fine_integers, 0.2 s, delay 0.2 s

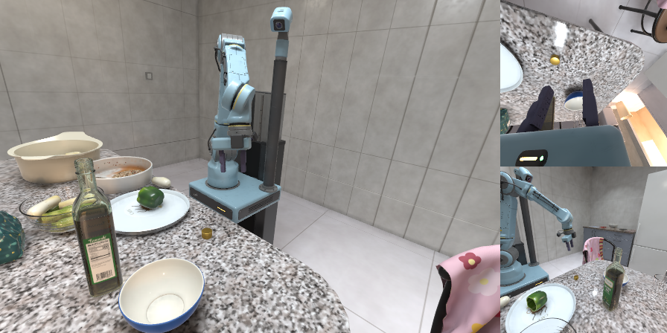R 304 345 206, 8 20 -98, -51 85 14, 48. Base. Camera 760 769 436, -71 -61 -34, -67 74 6
30383,34476,20640,-7871,28948,2669,4800,0,0,0

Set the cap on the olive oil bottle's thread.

36264,31440,13308,-14543,27043,961,4799,3,-20,0
